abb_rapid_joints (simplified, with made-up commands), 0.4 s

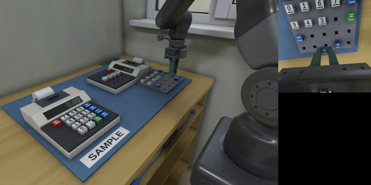R joints 25 36 98 0 45 -25, 429 -243 77, 0 0 -100, -1 -100 0, 19. Torso joints 414. Base. Camera 113 409 377, 54 -68 -50, -78 -62 1
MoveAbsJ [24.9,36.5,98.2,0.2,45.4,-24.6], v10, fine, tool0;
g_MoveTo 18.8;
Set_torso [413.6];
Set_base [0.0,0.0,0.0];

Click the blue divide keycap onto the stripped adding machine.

MoveAbsJ [17.6,35.4,91.4,0.0,53.3,10.2], v200, fine, tool0;
g_MoveTo 0.0;
Set_base [-0.2,0.0,0.0];
